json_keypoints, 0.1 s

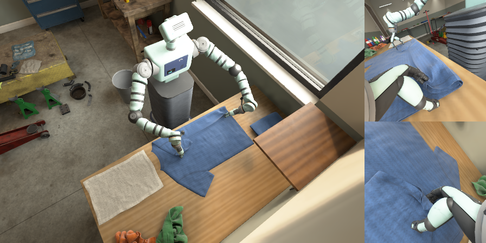R 545 -253 24, -34 0 -94, 94 0 -34, 50, tips 13 8 104, 18 71 105, 4 71 105. L 485 251 20, -44 0 -90, 0 100 0, 51, tips 13 -8 104, 18 -71 105, 3 -71 105. Base. Camera 950 -518 1342, -40 28 -88, 53 85 3
{"right": {"points": [585.5, -253.1, 136.5, 512.1, -253.0, 35.3, 578.1, -253.1, 11.7], "thumb": [12.7, 8.0, 104.3], "index": [17.8, 70.7, 105.1], "middle": [3.5, 70.7, 105.0]}, "left": {"points": [537.6, 251.2, 128.3, 485.1, 286.5, 20.4, 485.2, 215.9, 20.4], "thumb": [12.8, -8.0, 104.3], "index": [18.1, -71.0, 105.2], "middle": [3.4, -71.5, 105.3]}, "base": [0.0, 0.0, 0.000]}

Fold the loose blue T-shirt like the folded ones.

{"right": {"points": [590.4, -253.6, 137.3, 514.0, -253.6, 37.3, 585.3, -253.7, 11.5], "thumb": [12.7, 6.0, 104.3], "index": [17.8, 75.7, 105.1], "middle": [3.5, 74.2, 105.5]}, "left": {"points": [538.9, 251.1, 131.8, 487.1, 288.0, 23.6, 487.1, 214.3, 23.6], "thumb": [12.8, -6.0, 104.4], "index": [18.1, -73.0, 105.2], "middle": [3.4, -72.5, 105.3]}, "base": [0.2, 0.0, 0.000]}
